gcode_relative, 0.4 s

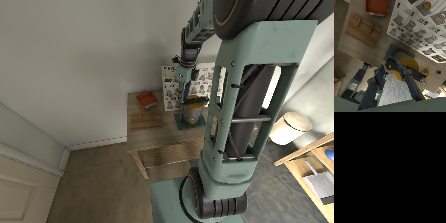R 463 -47 235, 0 0 -100, 67 -74 0, 43. Base. Head -10 50. Camera -4 122 692, 63 -11 -77, -17 -98 0

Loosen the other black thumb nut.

G91 G1 X0.1 Y0.3 Z0.1 A-0.4 B0.1 C-8.0 S15.1
